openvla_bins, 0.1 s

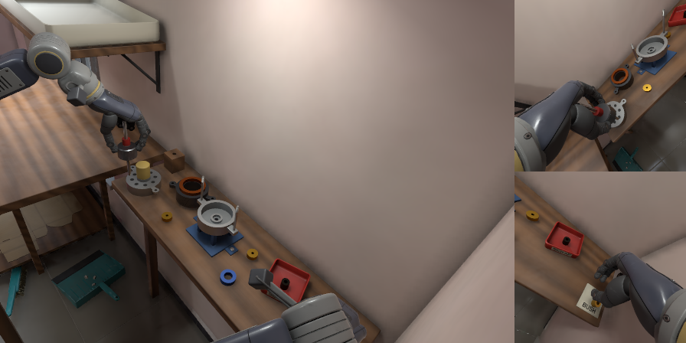R 98 288 532, -15 79 59, 66 -36 66, 21, tips 15 29 124, 23 65 126, 6 65 125, -10 40 66, -21 39 59. L -309 -61 742, -15 80 58, -86 18 -48, 37, tips 15 -21 124, 23 -72 125, 6 -72 126, -10 -42 56, -22 -42 51. Base. Camera 587, 16 -80 -59

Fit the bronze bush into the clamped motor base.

130 134 120 128 131 130 56 128 128 128 128 128 128 128 128 128 128 128 128 128 128 128 128 128 128 128 128 128 58 128 128 128 128 128 128 128 128 128 128 128 128 128 128 128 128 128 128
